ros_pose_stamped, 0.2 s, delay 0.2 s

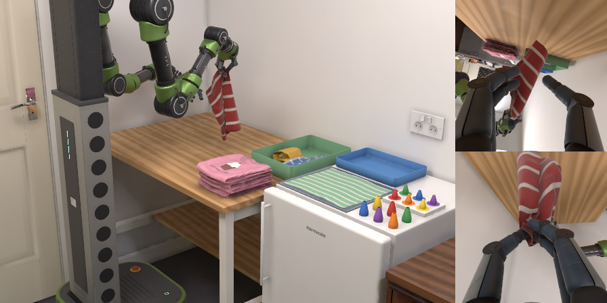R 538 -51 370, 23 51 -83, -97 19 -16, 0, tips 0 -8 145, 12 3 147, -12 3 147. L 539 172 208, 1 -88 -48, 98 9 -15, 36, tips 0 27 145, 12 -26 146, -12 -26 146. Base. Camera -1126 -2222 956, 58 75 -33, 79 -61 0
right_pose: {position: {x: 0.5376, y: -0.0510, z: 0.3704}, orientation: {x: -0.627, y: 0.723, z: 0.120, w: 0.266}}
right_gripper: {position: 0.0000}
right_thumb: {thumb_x: 0.0000, thumb_y: -0.0083, thumb_z: 0.1452}
right_index: {index_x: 0.0115, index_y: 0.0031, index_z: 0.1468}
right_middle: {middle_x: -0.0115, middle_y: 0.0033, middle_z: 0.1469}
left_pose: {position: {x: 0.5389, y: 0.1719, z: 0.2076}, orientation: {x: 0.549, y: 0.661, z: -0.391, w: 0.330}}
left_gripper: {position: 0.0363}
left_thumb: {thumb_x: 0.0000, thumb_y: 0.0273, thumb_z: 0.1453}
left_index: {index_x: 0.0115, index_y: -0.0260, index_z: 0.1465}
left_middle: {middle_x: -0.0115, middle_y: -0.0262, middle_z: 0.1464}
base: {forward: 0.0000, left: 0.0000, turn_left: 0.000}

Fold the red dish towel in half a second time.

right_pose: {position: {x: 0.5375, y: -0.0510, z: 0.3705}, orientation: {x: -0.627, y: 0.723, z: 0.120, w: 0.266}}
right_thumb: {thumb_x: 0.0000, thumb_y: 0.0244, thumb_z: 0.1229}
right_index: {index_x: 0.0115, index_y: -0.0238, index_z: 0.1303}
right_middle: {middle_x: -0.0115, middle_y: -0.0235, middle_z: 0.1304}
left_pose: {position: {x: 0.5389, y: 0.1720, z: 0.2076}, orientation: {x: 0.549, y: 0.661, z: -0.391, w: 0.330}}
left_thumb: {thumb_x: 0.0000, thumb_y: 0.0271, thumb_z: 0.1453}
left_index: {index_x: 0.0115, index_y: -0.0258, index_z: 0.1465}
left_middle: {middle_x: -0.0115, middle_y: -0.0268, middle_z: 0.1461}
